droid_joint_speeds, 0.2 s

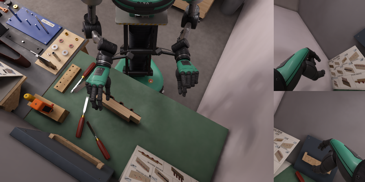R joints 7 13 -18 130 -28 -58 47, 530 -166 1115, 74 2 -68, 65 -29 70, 65, tips 15 8 124, 23 87 126, 6 88 125, -10 40 66, -21 39 60. L joints -9 15 -16 135 -44 -31 48, 488 152 1115, 88 0 -47, -47 0 -88, 20, tips 15 -23 125, 15 -71 125, 6 -44 74, -10 -40 66, -22 -39 60. Torso joints 344. Base. Camera 699 -58 1732, -33 4 -94, 1 100 4

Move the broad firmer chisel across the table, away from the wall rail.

[0.53, 0.04, -0.03, -0.23, 0.41, -0.81, 0.29, 0.54, 0.000, 0.036, -0.002, 0.000, -0.038, -0.002, 0.000, -0.041, -0.003, 0.000, 0.000, 0.000, 0.000, 0.000, 0.000, 0.00, 0.00, 0.00, -0.01, 0.00, 0.00, 0.00, 0.80, 0.000, 0.000, 0.000, 0.000, 0.000, 0.000, 0.000, 0.000, 0.000, 0.000, 0.000, 0.000, 0.000, 0.000, 0.000, 0.001, 0.000, 0.000, 0.00]
